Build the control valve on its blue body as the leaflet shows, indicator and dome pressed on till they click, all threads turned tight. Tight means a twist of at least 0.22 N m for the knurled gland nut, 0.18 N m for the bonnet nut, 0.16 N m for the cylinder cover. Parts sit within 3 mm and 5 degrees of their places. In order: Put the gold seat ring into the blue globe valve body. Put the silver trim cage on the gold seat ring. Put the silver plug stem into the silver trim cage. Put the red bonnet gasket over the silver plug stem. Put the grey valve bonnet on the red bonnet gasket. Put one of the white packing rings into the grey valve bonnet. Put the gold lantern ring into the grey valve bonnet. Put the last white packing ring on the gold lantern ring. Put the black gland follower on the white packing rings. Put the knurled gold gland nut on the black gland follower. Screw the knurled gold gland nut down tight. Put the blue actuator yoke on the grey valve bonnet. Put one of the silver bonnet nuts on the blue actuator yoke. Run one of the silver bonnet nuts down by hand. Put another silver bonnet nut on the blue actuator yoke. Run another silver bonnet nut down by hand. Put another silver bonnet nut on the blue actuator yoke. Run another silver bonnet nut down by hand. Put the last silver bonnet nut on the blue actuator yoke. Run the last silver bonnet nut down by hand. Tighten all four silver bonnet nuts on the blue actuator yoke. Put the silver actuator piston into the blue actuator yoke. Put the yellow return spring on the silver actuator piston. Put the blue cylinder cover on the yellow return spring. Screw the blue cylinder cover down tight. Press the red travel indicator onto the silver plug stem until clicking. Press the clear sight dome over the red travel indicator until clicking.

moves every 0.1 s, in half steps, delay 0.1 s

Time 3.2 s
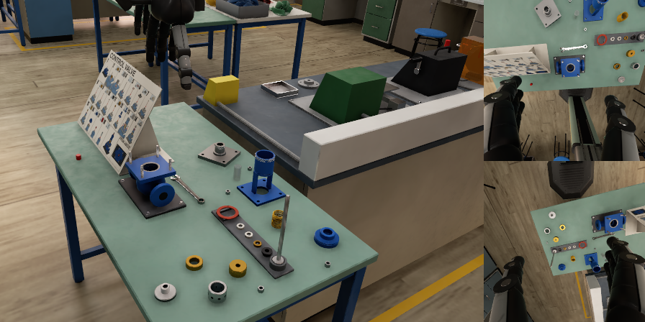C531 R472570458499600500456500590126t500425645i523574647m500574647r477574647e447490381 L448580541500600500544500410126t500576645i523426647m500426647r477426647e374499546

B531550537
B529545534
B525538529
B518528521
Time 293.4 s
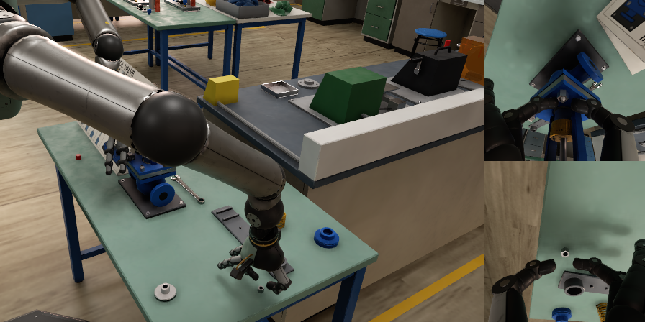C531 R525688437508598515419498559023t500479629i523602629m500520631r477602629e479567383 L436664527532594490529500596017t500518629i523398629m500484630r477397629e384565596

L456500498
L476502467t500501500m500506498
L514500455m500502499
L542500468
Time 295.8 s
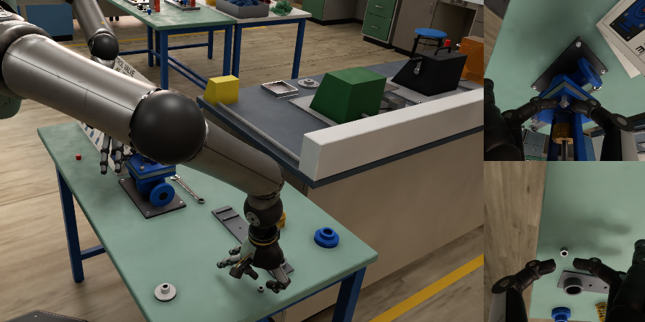C531 R524687438509598515419498559023t500479629i523602629m500520631r477602629e479567383 L433664527532594490529500596016t500518629i523398629m500484630r477397629e382566597

R498536498
R498530500
R498514500
R498504500 Lt500501501
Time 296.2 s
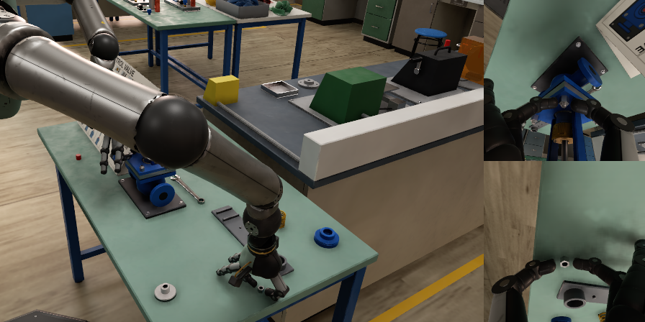C531 R524693437508599515419498559023t500479629i523602629m500520631r477602629e480570386 L433664527532594490529500596017t500518629i523398629m500483630r477397629e382566597

hold
hold
R498498502
R498500502
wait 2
Rt500501500m500498500
Rt500505500m500495500
hold
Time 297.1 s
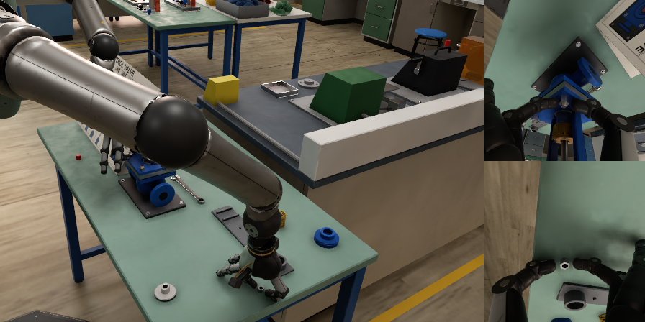C531 R524694437508598515419498559022t500479629i523602629m500519630r477602629e480570386 L433664527532594490529500596017t500518629i523398629m500483630r477397629e382566597

Rm500495500 Lm500500501
Rt500503500m500495500
Rt500503500m500495500
Rm500495500 Lt500501501
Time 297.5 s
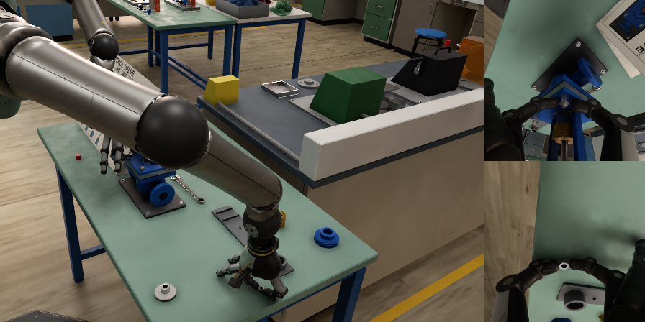C531 R524694437508598515419498559012t500483629i523602629m500513630r477602629e480570386 L433664527532594490529500596017t500518629i523398629m500484631r477397629e382566597

Rt500499500m500499500
Rt500500499i500498502m500497498r500498502 Lm500499501
Rt500501498i500494505m500496497r500494505
Rt500503499m500495498
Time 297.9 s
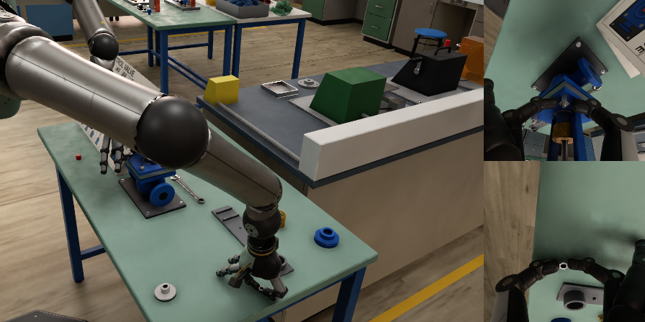C531 R524694438508598515419498559010t500484628i523602629m500512630r477602630e480570386 L433664527532594490529500596017t500518629i523398629m500484631r477397629e382566597

R498494500i500494505r500494505
R498488500i500494505r500494505
R500480500t500503499i500494505m500495498r500493505
R498474500i500494505r500493505
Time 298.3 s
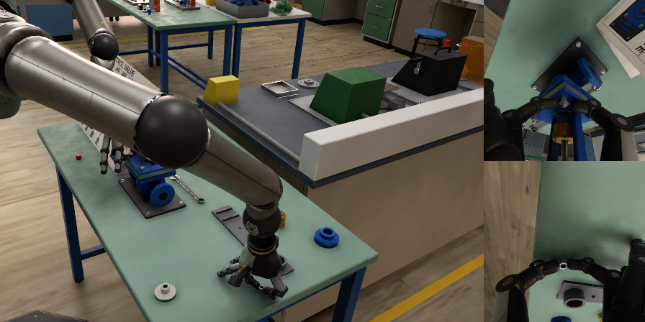C531 R524693437508598515419498559009t500484628i523598633m500511630r477596635e480570386 L433664527532594490529500596017t500518629i523398629m500484631r477397629e382566597

R498478502i500493505r500494504
R498484502i500493505r500494504
R498490502 Lt500500501
Ri500496502
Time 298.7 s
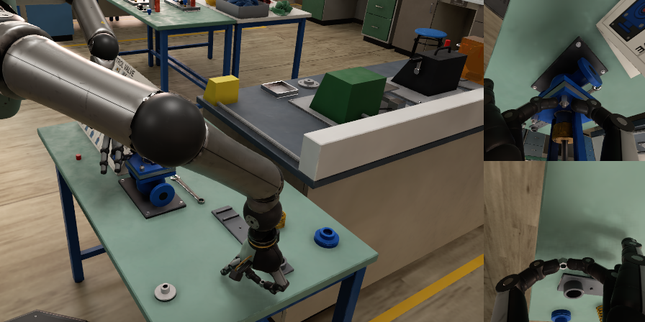C531 R524689437509598515419498559009t500484628i523590639m500511630r477587641e479568384 L433664527532594490529500596017t500518629i523398629m500484631r477397629e382566597

hold
hold
R483490525500484500500i500496502 Lm500499500
R466482550500466500500
R457476564500454500500
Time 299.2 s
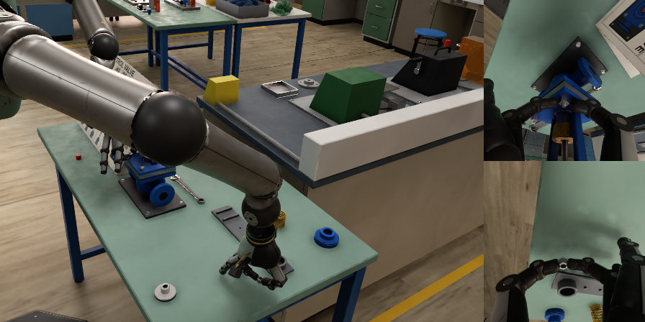C531 R522688441507598516415498552009t500484628i523585641m500511630r477585642e479568384 L433664527532594490529500596017t500518629i523398629m500483631r477397629e382566597

R455472568500450500500e517486529
R448468574500446502500e520482539 Lt500501501e504496498
R446464580500444502500e522482545
R446464578500442502500e522484549
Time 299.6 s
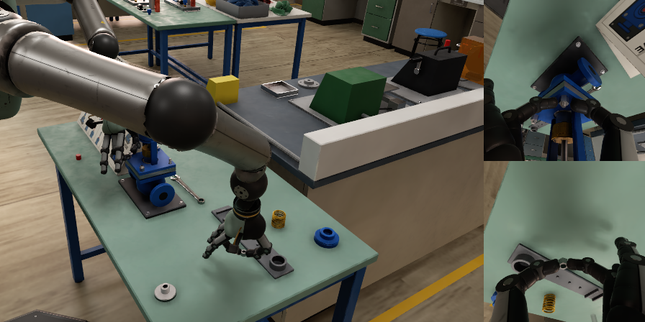C531 R511681456500598517401498515009t500484628i523583643m500511630r477585642e482565389 L433664527532594490529500596017t500518629i523398629m500483631r477397629e382565597

R444462577500442500500e521480553
R442460579500442500500e523480561 Lm500501500
R444460579498442502500
R444460577498442502500 L496500500
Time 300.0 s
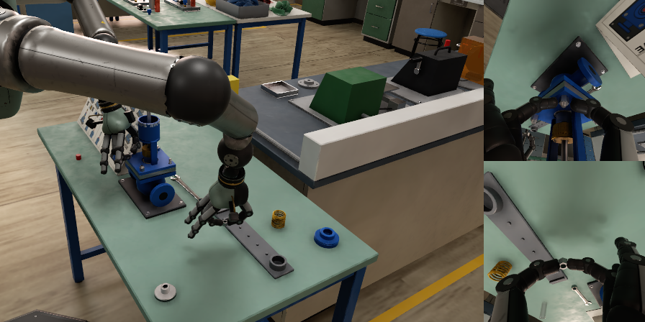C531 R501674471494598516403498477009t500484628i523583643m500511630r477585642e487560400 L433664527532594490529500596017t500518629i523398629m500483631r477397629e382565597

R442460577500442502500
R442462575500442502500 Lt500502501
R440460577500440500500
R440462577498442500500e503472596
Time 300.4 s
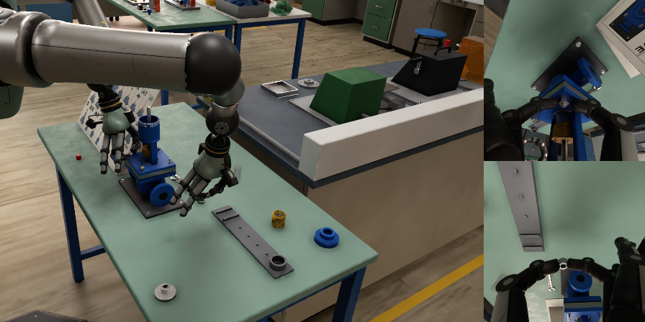C531 R487665490486598510427497432009t500484628i523583643m500511630r477585642e490556416 L433664527533594490529500596016t500518629i523398629m500484631r477397629e382565597

R440466577498442502500e497468604
R438468579500442502500 Lt500501501
R436472579500442500500
R436482577498442500500
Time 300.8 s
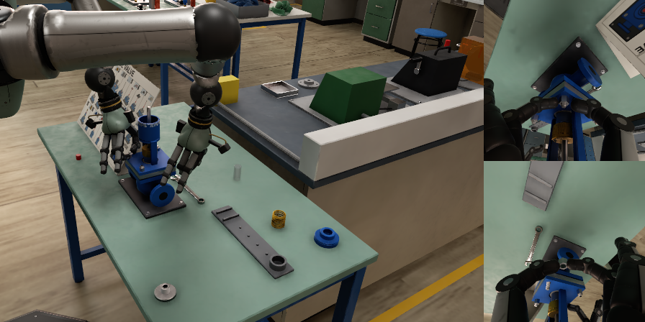C531 R473658507483598502463496407009t500484628i523583643m500511630r477585642e489549437 L433664527533594490529500596017t500518629i523398629m500484631r477397629e382565597

R436490573498444500500
R447498556500458500500
R462504536500474500500
R479508517502488500500
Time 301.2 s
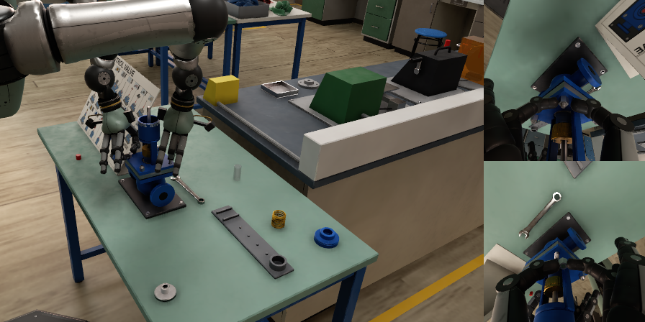C531 R461656520483598495497495400009t500484628i523583643m500511630r477585642e483547458 L433664528533594490529500596017t500518629i523398629m500484631r477397629e382565597

R492506504
hold
R498500496500500500500
hold
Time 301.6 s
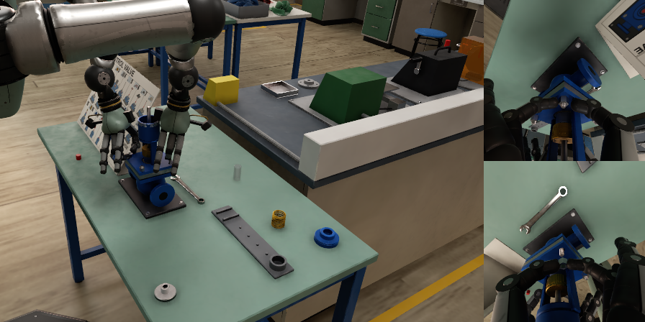C531 R459658522484599495502495400009t500484628i523583643m500511630r477585642e482548462 L433664527533594490529500596017t500518629i523398629m500484631r477397629e382565597

hold
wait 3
R500500496
hold
Lt500500501
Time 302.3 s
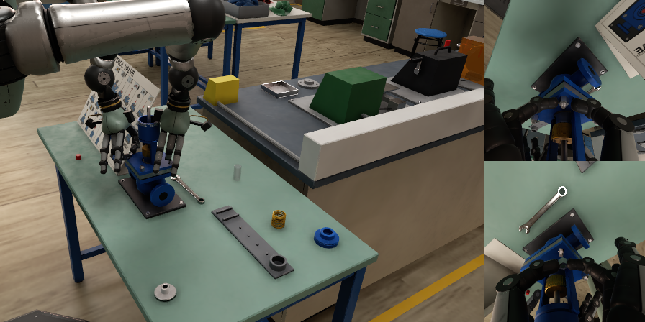C531 R459658522484598495503495400009t500484628i523583643m500511630r477585642e482548461 L433664528533594490529500596017t500518629i523398629m500484631r477397629e382565597

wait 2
R500500500
R502504500500500502500
R502508502
R500508502
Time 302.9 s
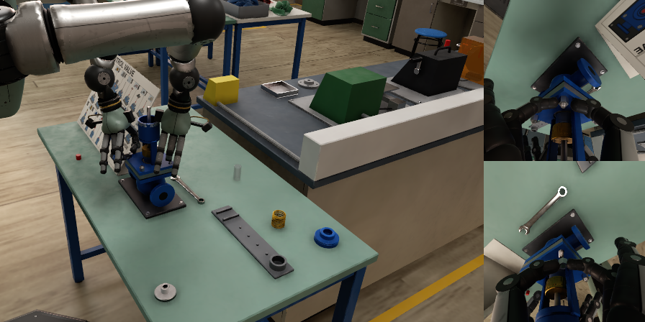C531 R459659522483598495503495400009t500484628i523583643m500511630r477585642e482549462 L433664528533594490529500596017t500518629i523398629m500484631r477397629e382565597

R500508500
R500508498
R498508498
R498510498 Lm500499500
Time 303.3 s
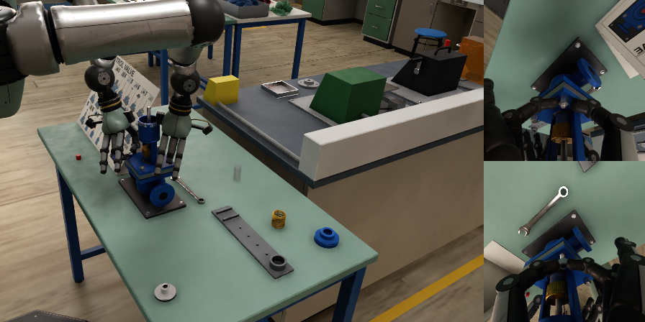C531 R459661522483598495503495400009t500484628i523583643m500511630r477585642e482550462 L433664528533594490529500596016t500518629i523398629m500484631r477397629e382565597

R500510498
R500508498
R498506498 Lt500501500
hold
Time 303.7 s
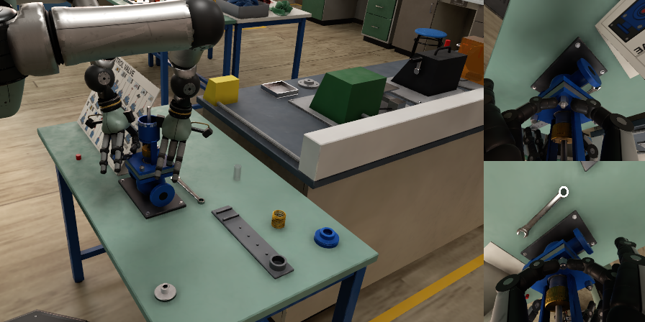C531 R459663522482598495503495400009t500484628i523583643m500511630r477585642e482552463 L433664528533594490529500596017t500518629i523398629m500483631r477397629e382565597

R500498498 L498498498m500501500
hold
R498498498
hold
Lt500499500
hold
Rt500502500m500497499
Rt500501500m500499500
Rt500499500m500501500
hold
Rt500498500m500501500
Rm500501500
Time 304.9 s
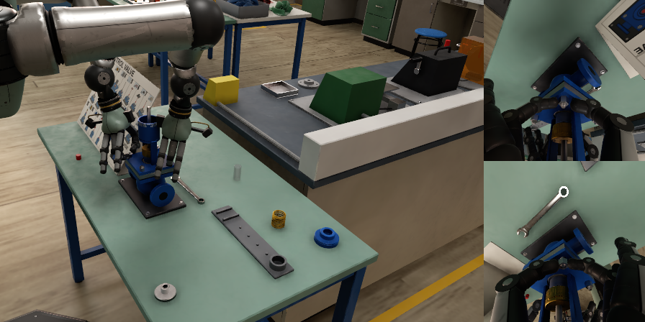C531 R459663522483598495503495400012t500483629i523583643m500512631r477585642e482552463 L433664528533594490529500596016t500518629i523398629m500484631r477397629e382565597

Rt500497500m500503500
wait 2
Rt500499500i500509494m500502500r500508494
Rt500501500i500513492m500502500r500511493
Ri500515490r500514490
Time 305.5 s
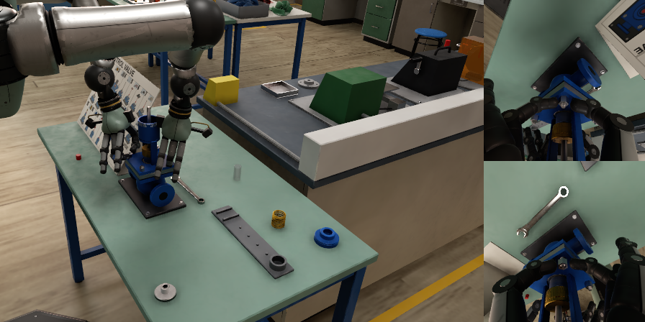C531 R459663522483598495503495400017t500480628i523584642m500515631r477586641e482552463 L433664528533594490529500596016t500518629i523398629m500484631r477397629e382565597

Ri500512492r500511492
Ri500507494r500507494
Ri500505496
R506498498502500510500
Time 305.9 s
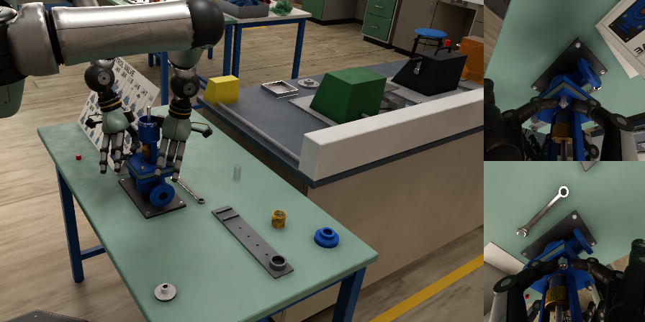C531 R459663522483598495503495400017t500481628i523600631m500516631r477601631e482552463 L433664528533594490529500596016t500518629i523398629m500484631r477397629e382565597

R516498499507502528500r500503497
R520498503510504533500
R512500511507502518500
R489498516
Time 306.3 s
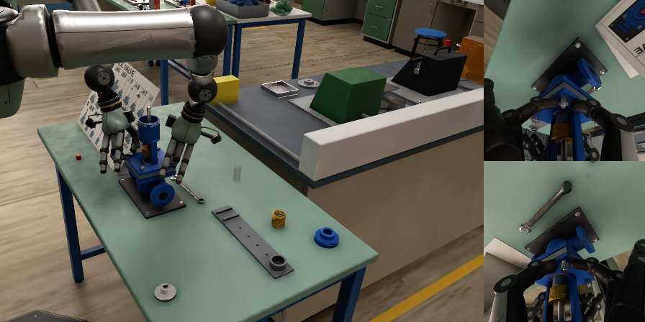C531 R462663523466594500501500400017t500481628i523603629m500516631r477600631e484555458 L433664527532594490529500596016t500518629i523398629m500484631r477397629e382565597

R461498516
R454498500
R465498472m500496499
R502498456m500495498
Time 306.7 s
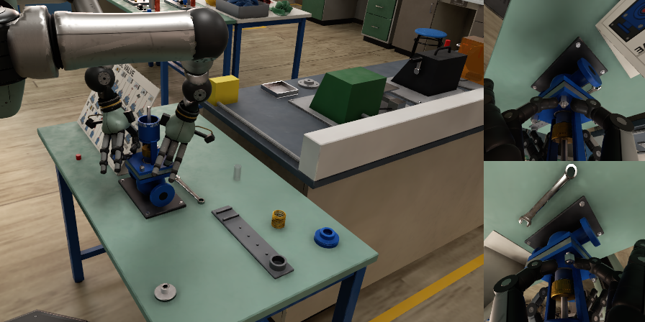C531 R456663524465594500502500400019t500481628i523603629m500519631r477600631e484556459 L433664527533594490529500596016t500518629i523398629m500484631r477397629e382565597

R538500464m500498499
R546500492t500501500
R533504522t500506498m500501500
R494500538t500507498
